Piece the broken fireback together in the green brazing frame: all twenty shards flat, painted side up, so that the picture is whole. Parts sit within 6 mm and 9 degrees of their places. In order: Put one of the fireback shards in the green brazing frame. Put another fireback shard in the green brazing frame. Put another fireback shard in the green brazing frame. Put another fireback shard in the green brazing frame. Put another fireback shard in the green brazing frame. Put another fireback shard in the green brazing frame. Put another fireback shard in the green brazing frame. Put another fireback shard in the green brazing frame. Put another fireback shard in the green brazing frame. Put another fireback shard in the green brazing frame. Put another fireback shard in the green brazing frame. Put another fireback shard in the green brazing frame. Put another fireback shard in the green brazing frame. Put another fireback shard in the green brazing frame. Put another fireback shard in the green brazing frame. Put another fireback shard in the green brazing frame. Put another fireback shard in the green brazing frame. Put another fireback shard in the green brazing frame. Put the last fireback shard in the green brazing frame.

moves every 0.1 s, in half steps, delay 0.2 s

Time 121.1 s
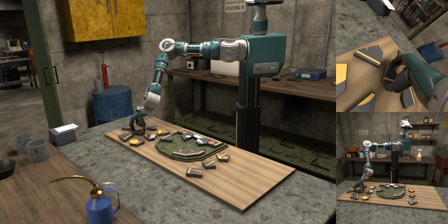C519 R449650616501600500415501553054t515512625i525583626m506578626r490540566l479539559e499541652

Rt503543489i498483498m500489495l501500497
Rt503538490i498482498m500486495r500500497l501501497
Rt503537489i498477496m500482494r500500497l501501498
Rl501501498
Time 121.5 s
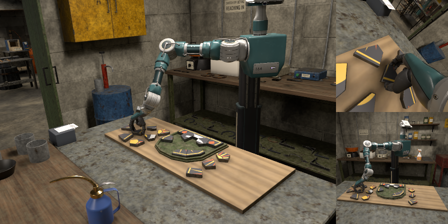C519 R449650616502600500415501553052t515514624i524584625m506577625r490540564l479539558e498541652

Rm500482495r500500497l500500498
hold
R503498498t503538489r500501497l500500498
R502498496
hold
Rr499501498l500501498
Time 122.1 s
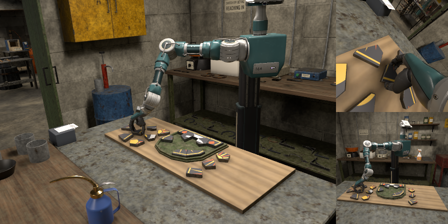C519 R449650616501600500416501553050t515515624i525583625m506577625r490540559l479540554e498541652

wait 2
R503490500i497478497r500502499l500501499
R503482498
R507460495502492499500
R512444489500482500500
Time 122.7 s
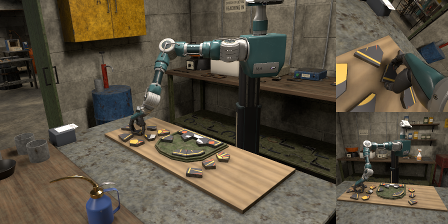C519 R449650616502600500415502553050t515515624i525583625m506577625r490542556l478541551e498541652

R520444483500460500500e520478542
R527460473500442500500
R531476468500432500500
R530484466501430502500
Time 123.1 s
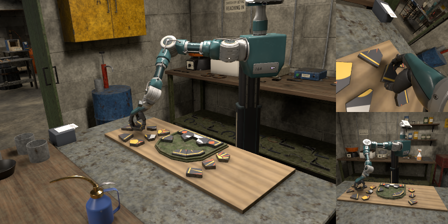C519 R450641614502600500409502542050t515515624i524584625m506577625r490543556l478542550e501537658

R530490466501430502500
R530494466500430500500
R533496467500432500500
R533496467500432500500
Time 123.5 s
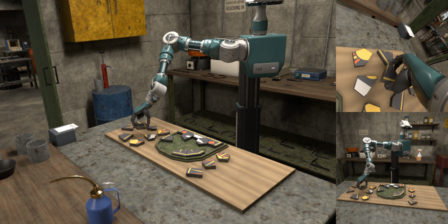C519 R456638607501600501400501495050t515515624i524583625m506577625r490543556l478542550e505532664

R532496465500430500500
R530498466498430501500
R532498465498430501500
R532498465499432498500
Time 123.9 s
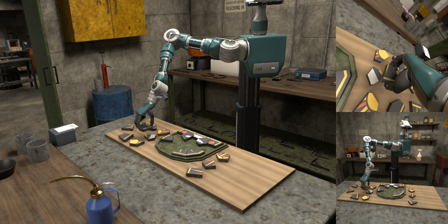C519 R462637601501600501414501449050t515515624i524583625m506577625r490543556l478542550e506528664

R532498465499432498500
R532498465500430500500
R532498465500430500500
R532498465500430500500
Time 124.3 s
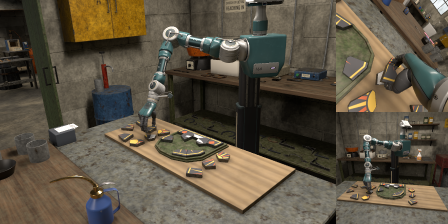C519 R468637594500600500447501415050t515515624i524583625m506577625r490543556l478542550e504525660

R533498464499432498500
R532498465500432500500
R533498467500432500500
R533500467502430499500
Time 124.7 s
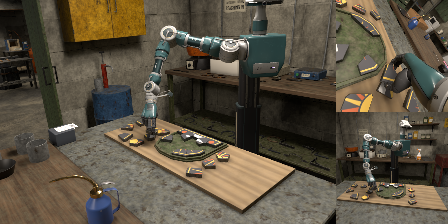C519 R474638587500600500493500400050t515515624i524583625m506577625r490543556l478542550e501524651

R532500465502430499500
R532502465500432500500e482532454
R532502465499434498500
R530504469499436498500
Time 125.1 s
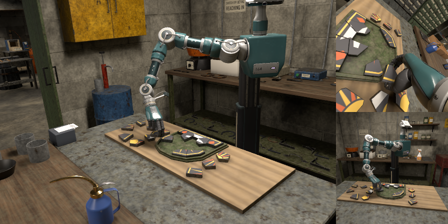C519 R479638580500600501541501409050t515515624i524583625m506577625r490543556l478542550e497526641

R524508475502444499500
R521508481500454500500
R514506488500468500500
R508504494500480500500
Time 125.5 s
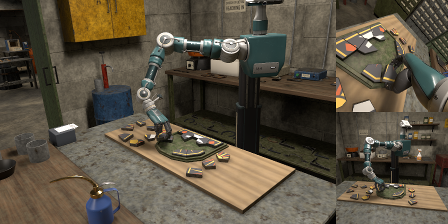C519 R485639574501600500576499435050t515515624i524583625m506577625r490543556l478542550e495532633

hold
hold
R504496502
hold
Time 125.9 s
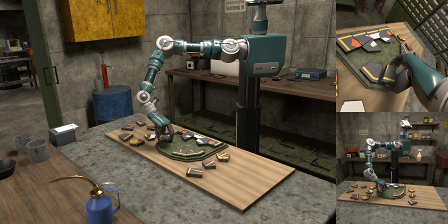C519 R486641572501600501586499448050t515515624i524583625m506577625r490543556l478542550e494535629

hold
hold
hold
R501498502
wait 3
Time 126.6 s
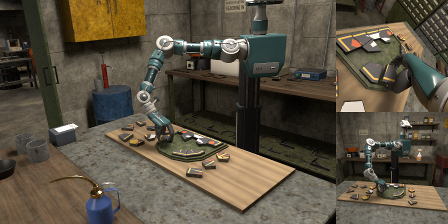C519 R486641572501600501585499448050t515515624i524583625m506577625r490543556l478542550e494535629

hold
R502498503500496500500
R502500503500494500500
R501504502
R501506502
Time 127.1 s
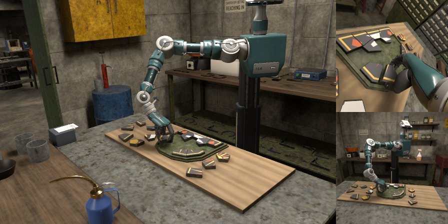C519 R486641573501600501586499449050t515515624i524583625m506577625r490543556l478542550e494536629

R501508502
R502506503
R502506503
R501506504
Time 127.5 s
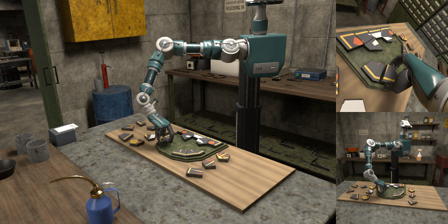C519 R486643573501600501587499450050t515515624i524583625m506577625r490543556l478542550e494537628

R500506503
R500504503
R501502502
hold
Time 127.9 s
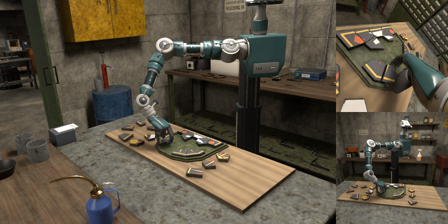C519 R485645573501600501587499450050t515515624i524583625m506577625r490543556l478542550e494538627

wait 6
Rt502520497i498488499m500491498
Rt501500500i500499500m500499500
Rt500499500i500501500m500501500
Rt500499500i500502500m500502500
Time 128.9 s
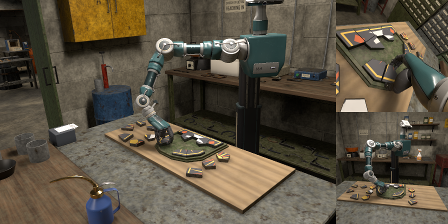C519 R485646573501600501587499450050t515515624i524583625m506577625r490543556l478542550e494538627

Rt500499500i500502500m500503500
Rt500498500i500503500m500503500
Rt500492500i500508500m500508500r500498504l500499503
Rt500488500i499512500m500513500
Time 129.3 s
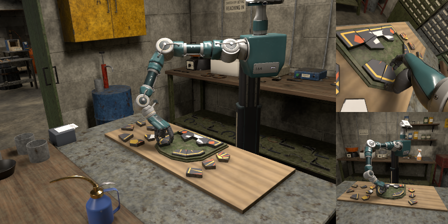C519 R485645573501600501587499450056t515512624i524586625m506579626r490543556l478542550e494538627

Rt500485500i499515500m500517500r500498507l501498506
Rt500485499i500512499m501518500r500500504l500499503
Rt500488499i500507499m501514500r500500504
Rr500500502l500500502
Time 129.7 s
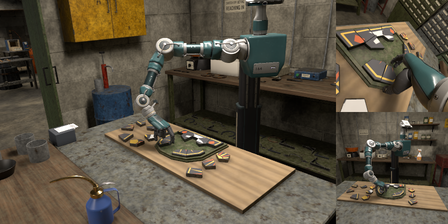C519 R485646573501600501587499450081t515500625i524599625m506592626r490541560l478540554e494538627

Rr500500502
Rr500500502
Rl501500502
Rr500499501
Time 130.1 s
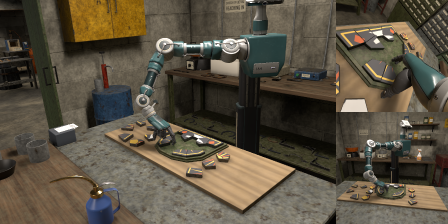C519 R485646573501600501587499450096t515489623i524606624m507606626r490541564l478540557e494538627

Rr500499501
Rl500499501
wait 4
R503496500
R503490500
R494474512501504502500
R479456532501512502500
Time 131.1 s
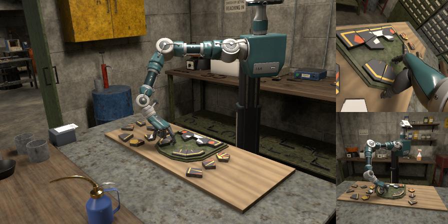C519 R485645573501600501587499450096t515488623i524606624m507606626r490540566l478539560e494538627

R459452556500526500500
R441466576500546500500e510468549
R428484588500560500500e512480551
R426494592498566501500
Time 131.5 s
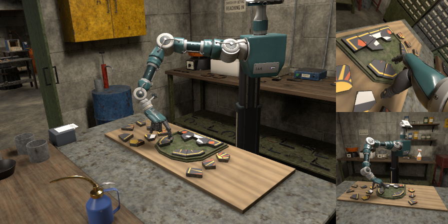C519 R480638580501600501580500440096t515488623i524606624m507606626r490540566l478539560e495532632

R426498592498566501500
R427498591501566502500
R427498591501564502500
R427498591500564500500
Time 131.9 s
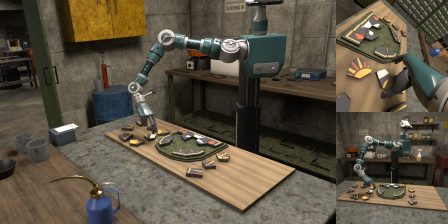C519 R465637599501600500545500411096t515488623i524606624m507606626r490540566l478539560e497528643

R427498591500566500500
R429498590500566500500
R429500587501564502500e505526531
R431504586501564502500e503530525
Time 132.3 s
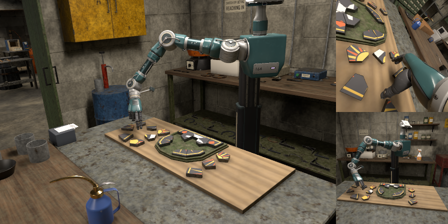C519 R450637617502600500501500400096t515488623i524606624m507606626r490540566l478539560e499528649

R438512576501558502500e500534514
R449520563501548502500e499540508
R466524539501536502500e501540512
R482522520501524502500e506536518
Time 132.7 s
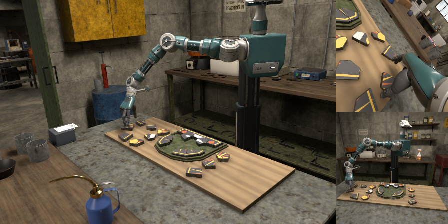C519 R436639634502600500460501408096t515488623i524606624m507606626r490540566l478539560e500533655

R496514508501514502500e506528518
hold
R505500497
hold
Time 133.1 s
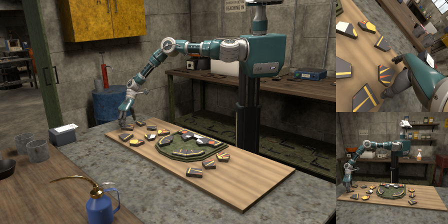C519 R432643638502600500447501415096t515488623i524606624m507606626r490540566l478539560e501539659

hold
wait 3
R504498495
hold
hold
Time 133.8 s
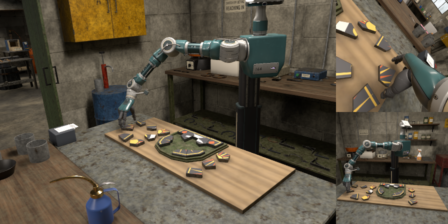C519 R432643638501600500447501415096t515488623i524606624m507606626r490540566l478539560e502539659

hold
R503510498t500508502i500497501m500498500e501524504
R503522498500502500500t500513501i500492501m500492499e504542517
R503530498t500516501i500489501m500489500
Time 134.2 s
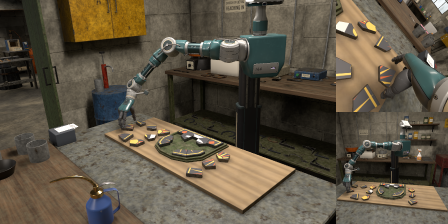C519 R432643638501600500447501415096t515488623i524606624m507606626r490540566l478539560e502539659

R504530499t500512500i500488500m500489500e511554519
R504518499t500511500i500489500m500488500e505540511
Rt500513500i500489500m500488500e505524507
Rt500514500i500489500m500488500
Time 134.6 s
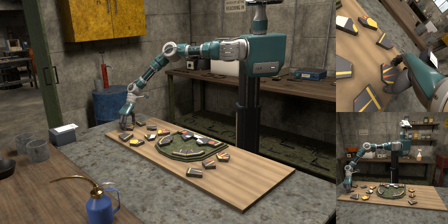C519 R433650637502600500446501416073t515505624i524592626m507594626r490540566l478539560e503546663

Rt500512500i500489500m500488500
Rt500498500m500501500
R503498498t501512498i499495499m499494498r500500499l500501499
Rt502528495i499490499m499488497r500500497l501500497
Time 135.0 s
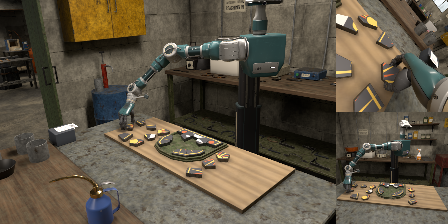C519 R433650637502600500446501416056t515512625i524582626m507585626r490540566l478539560e504548665

Rt503540490i498485498m499482496
Rt503537490i499483498r500500497l501501497
Rt503538489i499481497m500479496r500500497l501501497
Rr500500497
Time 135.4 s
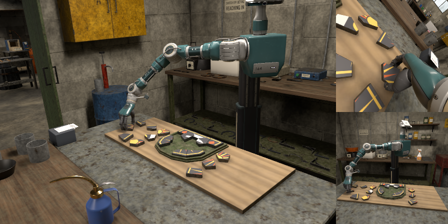C519 R433650637502600500446501416054t515514625i523582625m506585625r490540564l479539557e504548665

Rt502537489r500500497l500500498
Rm499479495r500500497l500500498
R502496496
Ri498481497r500501497l500501498
hold
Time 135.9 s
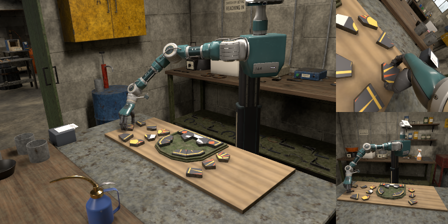C519 R433650637502600500446501416054t516514625i524581625m507585625r490540560l479540554e504548665

hold
R503490498
R505480497r499501499l500501499
R513456491500498500500
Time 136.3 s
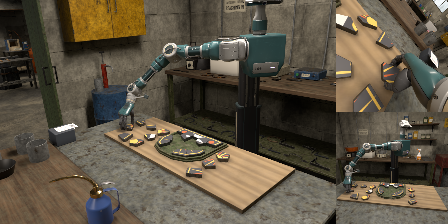C519 R432650637502600500446501416054t515514624i524581625m506585625r490541557l479541552e504548665

R526438481502492499500
R554436452500476500500r500502499
R582454422500458500500
R601476404500442500500
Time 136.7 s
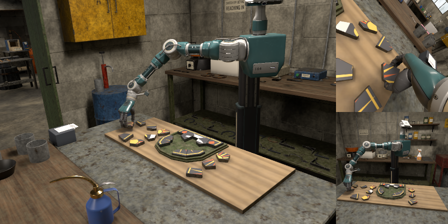C519 R434643636502600500448501415054t515514624i524581625m506585625r490542556l478542551e505541666

R606492400500434500500
R606500400499432498500
R606500400499432498500e482500468
R606498400499430498500e479502461
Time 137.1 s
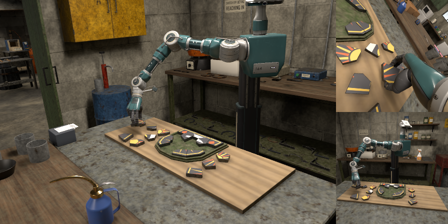C519 R452637619501600501481501402054t515514624i524581625m506585625r490543556l478542551e506531666

R606496400499430498500e475504451
R606498400500430500500e472504439
R606498400500432500500e471506432
R606498400499432498500e472516429
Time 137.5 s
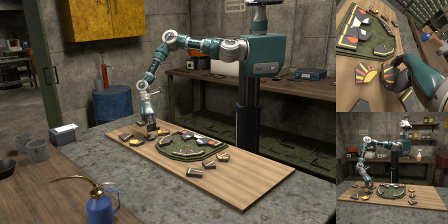C519 R472637600501600501528501404054t515514624i524581625m506585625r490543556l478542551e503530659

R607496402499432498500
R607496402499432498500
R605496403500432500500
R604498404499434498500
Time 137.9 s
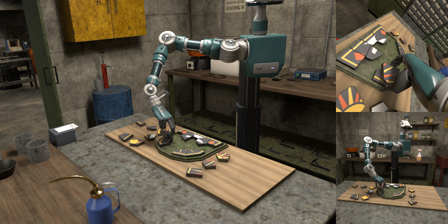C519 R490638583501600501565500424054t515514624i524581625m506585625r490543556l478542551e497531646

R600500409499438498500
R588504423499446498500
R571506437500456500500
R547508459500470500500
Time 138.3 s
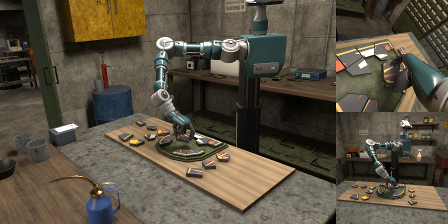C519 R510638564501600501592500462054t515514624i524581625m506585625r490543556l478542551e494539628

R528508478500480500500
R513506494
hold
hold
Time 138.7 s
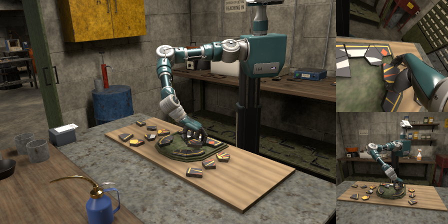C519 R522640552501600501600500490054t515514624i524581625m506585625r490543556l478542551e494547617

hold
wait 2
R501496504
R500496507
hold
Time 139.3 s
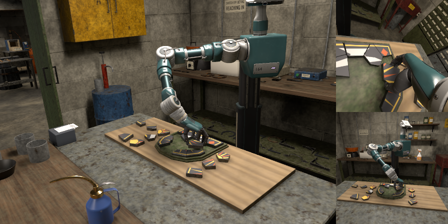C519 R523641551501600501600500492054t515514624i524581625m506585625r490543556l478542551e494548616

hold
hold
R501498502
R501500502t501537489
R502504503
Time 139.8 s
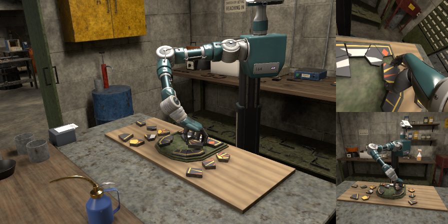C519 R523641552501600501600499491054t515514624i524581625m506585625r490543556l478542551e494547616

R502506503
R502508503
R503508500
R503506500
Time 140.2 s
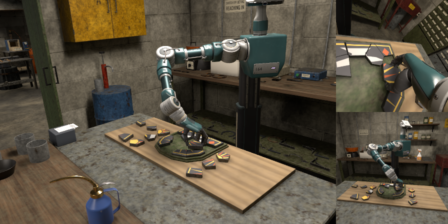C519 R523642552501600501600499491054t514514624i524581625m506585625r490543556l478542551e494548616

R503508500
R501508502
R502494503t505538489
R502488503
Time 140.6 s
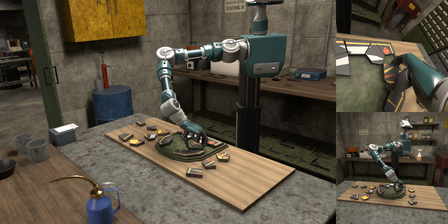C519 R523644552501600501600499491054t513514624i524581625m506585625r490543556l478542551e494549615

hold
hold
hold
hold
